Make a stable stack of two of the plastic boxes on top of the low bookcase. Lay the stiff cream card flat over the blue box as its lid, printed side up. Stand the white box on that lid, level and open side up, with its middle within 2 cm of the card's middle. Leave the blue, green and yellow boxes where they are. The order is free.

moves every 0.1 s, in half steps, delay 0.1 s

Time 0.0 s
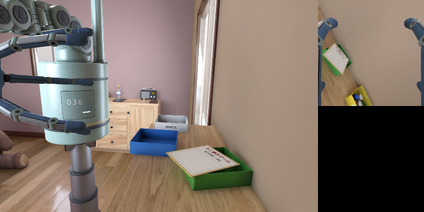C512 R466507334596507527528493404182t500400692i595469692m559581692r441581692l405469692e380478356

hold
R500506500
R500520500e500520500
R502536500e500536500
R500548500e500546500
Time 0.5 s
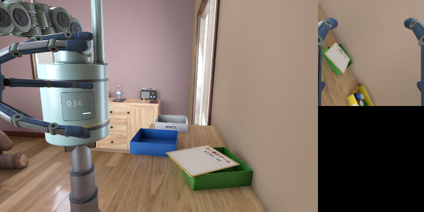C512 R466510334596507527528493404182t500400692i595469692m559581692r441581692l405469692e379480356

R500552500e500552500
R500550500e500552500
R500542500e500542500
R500526500e500526498
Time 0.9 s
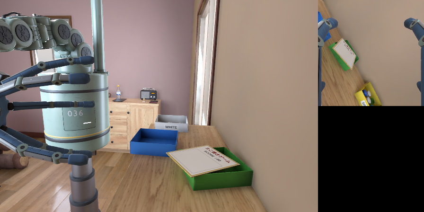C512 R466521334596507528528493404182t500400692i595469692m559581692r441581692l405469692e380491356

R500510500
R500502500
hold
hold
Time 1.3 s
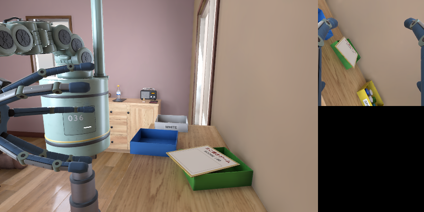C512 R466523334596507527528493404182t500400692i595469692m559581692r441581692l405469692e379494356

hold
R506502501502502500500t500504500i497501500m498497500r502497500l503501500
R512506502504504503500t500509500i491503500m495493500r505493500l509503500
R524510505508506503500t500511500i489504500m493491500r507491500l511504500
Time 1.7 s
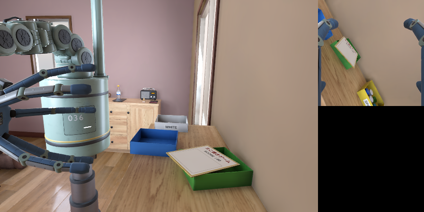C512 R467524334596507526527494404182t500403692i593470692m557579692r443579692l407470692e380493356

R533512508511508506500t500509500i490503500m494491500r506491500l510503500
R545520510515512508500t500507500i490503500m494491500r506491500l510503500
R557528513519516511500t500505500i490503500m494491500r506491500l510503500
R566536517521518513500t500506500i490503500m494491500r506491500l510503500
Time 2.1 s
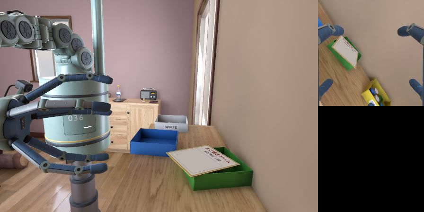C512 R475527336598508520520505402153t500416692i578475692m548566692r452566692l422475692e384489357

R570542519521520513500t500507500i490503500m494491500r506491500l510503500
R570552519519524513500t500508500i489503500m494491500r506491500l510503500
R568556517516524514500t500508500i489503500m493491500r507491500l511503500
R562554518514522514500t500509500i489503500m493491500r507491500l511503500
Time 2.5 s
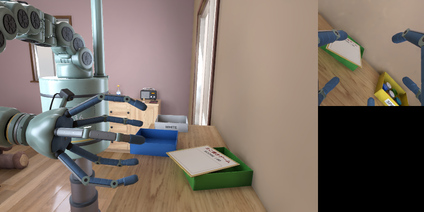C512 R490538339599514506503520402127t500425692i564479692m540555692r460555692l435479692e397484360

R554554515513520512500t500509500i489504500m493491500r507491500l511504500
R543546514511516509500t500509500i489504500m493491500r507491500l511504500
R533538508507512507500t500509500i489504500m493491500r507491500l511504500
R524524505503508504500t500510500i489504500m493490500r507490500l511504500
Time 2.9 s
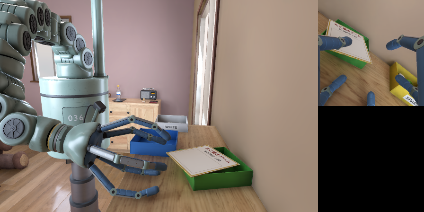C512 R501549341598522495488529405100t500437692i550484692m531543692r469543692l450484692e410485363

R516514504502506502500t500510500i488504500m493490500r507490500l512504500
R508508503t500511500i488504500m493490500r507490500l512504500
Rt500512500i488504500m493490500r507490500l512504500
Rt500512500i494502500m494491500r503495500l505502500
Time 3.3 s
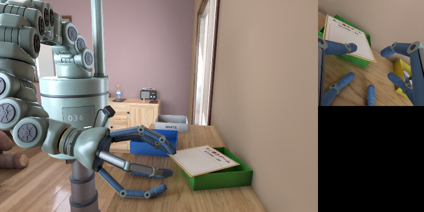C512 R504552342597523492485530406069t500451692i535489692m522530692r478530692l466489692e415486364

Rt500512500i494502500m497495500r503495500l505502500
Rt500513500m498497500
Rt500503499i495502499m497496499r503495499l505502499
Rt500510497i484505495m490487495r510486495l516505495
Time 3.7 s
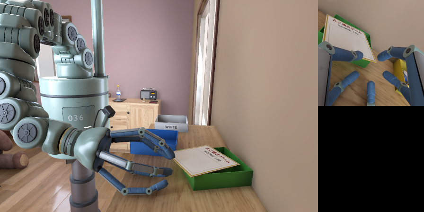C512 R504552342597523492485530406047t500468692i527491692m517523692r483524692l472491692e415486364

Rt500503500i498501500m499499500r501499500l502501500
Rt500503501i501500501m501501501r500500501l500500501
R502500500t500502501
R506502501t500504500
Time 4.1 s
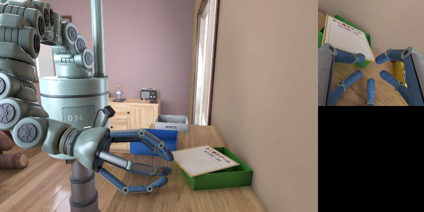C512 R504552342597523492485530406038t500472691i522493691m514519691r486519691l478493691e415486364

R508502499t500506498i491503498m495493498r505493498l508503498
R510502499t500501500i500500501m500500501r500500501l500500501
R510502499t500503499i497501499m498497499r502497499l503501499
R510504499t500499501i504499501m503504501r497504501l496499501
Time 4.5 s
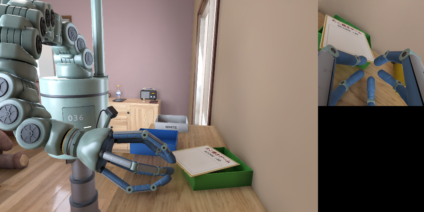C512 R506553342597523492485530406030t500477691i519494691m512516691r488516691l481494691e416487364

R510504499i503499501
R514502502i503499501m502503501r498503501
R518502502
R522502503
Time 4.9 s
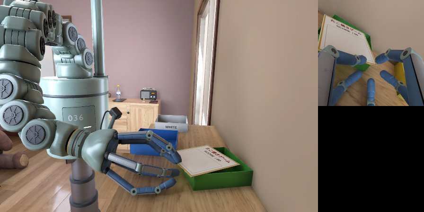C512 R509553342597523492485530406035t500476691i522493692m514519691r486519691l478493691e418487365

R524500503
R524500503
R522500505
R516500502
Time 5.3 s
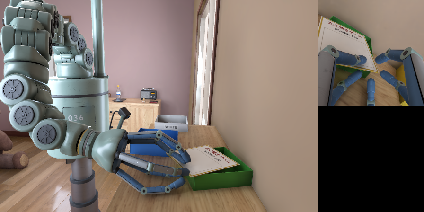C512 R514553343597523492485530406035t500476691i522493691m514519691r486519691l478493691e422488365

R512500500t500501500i498501500m499499500r501499500l501500500
R506502501t500504500i495502500m497496500r503496500l504501500
Rt500504500
R500502500t500504500i495502500m497496500r503496500l504501500
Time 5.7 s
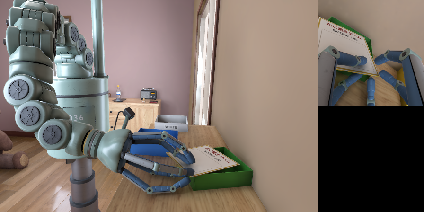C512 R516553343597523492485530406029t500479691i519494692m512517691r488517691l480494691e424488366

Rt500504500i495502500m497496500r503496500l504501500
Rt500504500i495502500m497496500r503496500l504501500
Rt500504500i495502500m497496500r503496500l504501500
Rt500504500i495502500m497496500r503496500l504501500
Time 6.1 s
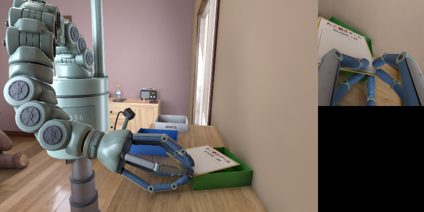C512 R516554343597523492485530406018t500484691i513496692m509512691r491512691l485495691e424488366

Rt500504500i495502500m497496500r503496500l504501500
Rt500504500i495502500m497496500r503496500l504501500
Rt500504500i495502500m497495500r500500499l504501500
Rt500505500i495502500m496495499r500500499l501500500
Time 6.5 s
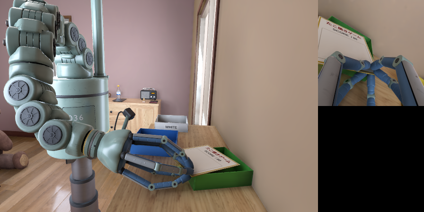C512 R516554343597523492485530406010t500488692i507498692m506509692r493509692l489496692e424488366

Rt500506500m495494499
Rt500506500
Rt500507499
Rt500509495i487504493m491488493r507491495l512504495
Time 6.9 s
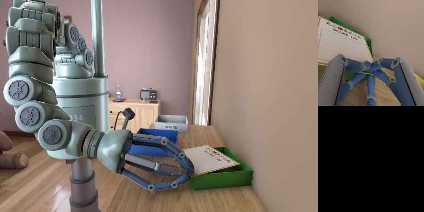C512 R516554343597523492485530406008t500491693i506498693m505508694r493510692l488496692e424488366

Rt500517491i475508487m485479487r514481490l523508489
Rt500524487i466511481m479471480r519473484l532510483
R500498500i469510482
R500496500
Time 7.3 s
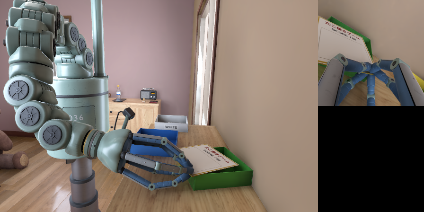C512 R516553343597522492485530406004t500493691i501500691m505506692r494508691l491497691e424488366

R500488500
R500476500
R500462500
R500454500
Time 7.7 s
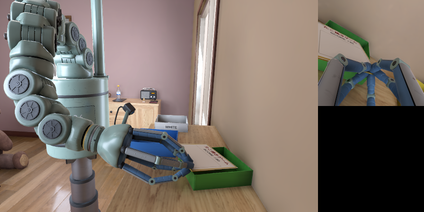C512 R516549343597523491485530406003t500493691i502499691m504506692r495507690l492497690e425485366

R497452506500496500500
R497450510500490498500
R492456517500484498500
R484470526500478498500
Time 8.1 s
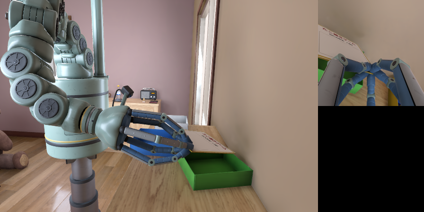C512 R515539344597523496489530405003t500493691i502499691m504506692r495507690l492497690e426475367

R481482534500472498500e465502491
R479490540500466500500
R476494543500464500500
R476500543500464500500
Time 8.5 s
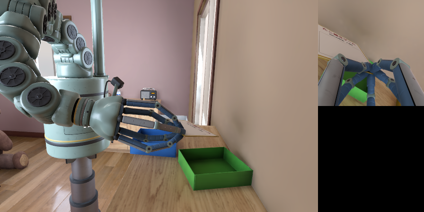C512 R511535354596523517509530405003t500493691i502499691m504506692r495507690l492497690e420474365

R476502541500464498500
R478508542502466498500
R480514542502466500500
R480514544500464498500
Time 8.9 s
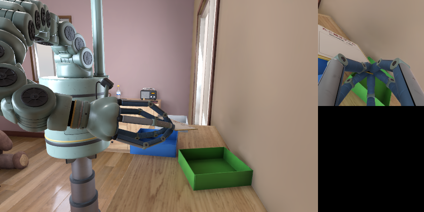C512 R506536364588523541533530411003t500493691i502499691m504506692r495507690l492497690e415479361

R481518540500468498500
R483516534500472500500
R490514527500480500500
R494508517500486500500
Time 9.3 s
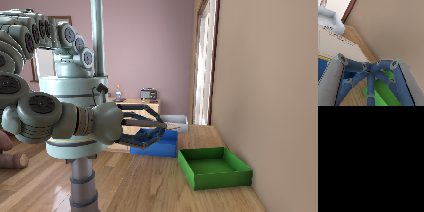C512 R501540374577523560553530420003t500493691i502499691m504506692r495507690l492497690e415488357

R495504507
R500502502
hold
hold
R500502500
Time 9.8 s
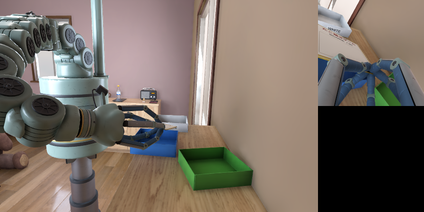C512 R500540375574523563556530423003t500493691i502499691m504506692r495507690l492497690e416490357

R500506502
R500512502
R502516500
R502520500500500498500
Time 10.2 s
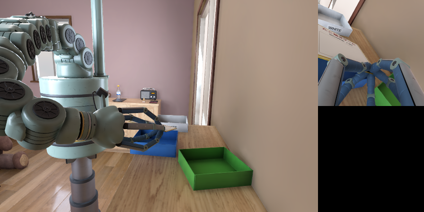C512 R500542376574523563556530423003t500493691i502499691m504506692r495507690l492497690e416491357

R500522500
R498522500498500500500
R498522500
R498522498e506514497
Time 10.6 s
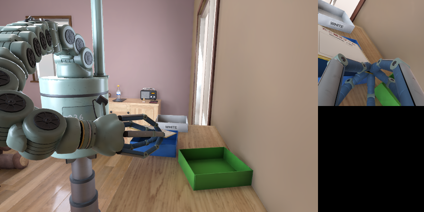C512 R500547376574523563556529423003t500493691i502499691m504506692r495507690l492497690e416496357

R498520498e506512497
R500518498e502510500
R498516500e498514502
R498512498e504506499
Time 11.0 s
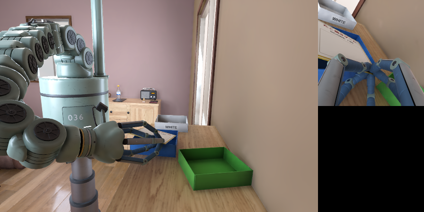C512 R500551375575522563556529423003t500493691i502499691m504506692r495507690l492497690e416500357

R498508498i471509483r517476485l528509485e506502497
R500504498t500515492i481506489m486481487r512483490l520506490
Rt500499497i501500497m498497495r502497497l503501497
R500500498t500489500i515495501m506509499r495507501l491497501
